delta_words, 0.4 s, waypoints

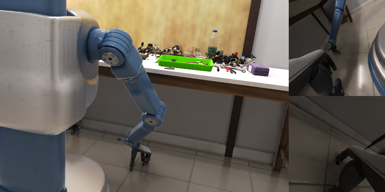R 42 1020 1794, 1 100 0, 61 0 79, 136, tips 21 -15 175, 34 146 178, 9 149 178, -14 57 94, -30 55 85. L -402 727 1563, -1 100 0, -91 -1 -41, 20, tips 24 -37 155, 24 -95 157, 9 -62 106, -14 -57 94, -30 -55 85. Camera 1040, 2 28 96, 100 -8 0

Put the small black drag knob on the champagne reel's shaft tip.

R left 3 near 4 tipaway 0t500500500i500502499m500500500r500500500l500500500 L right 0 tipaway 0 close 1t500500500i500500500m500500500r499500500l500500500
